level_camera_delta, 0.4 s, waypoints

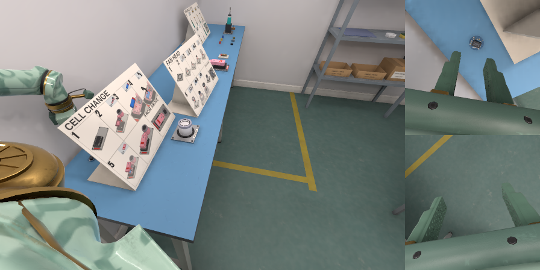R 510 244 224, 29 89 36, 77 0 -63, 74. L -441 466 483, 1 100 1, 51 0 -86, 32. Base. Head 40 44. Camera 586, 0 69 72, 100 0 0

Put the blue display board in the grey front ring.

R500500500 L497567484500519501500 B500500500
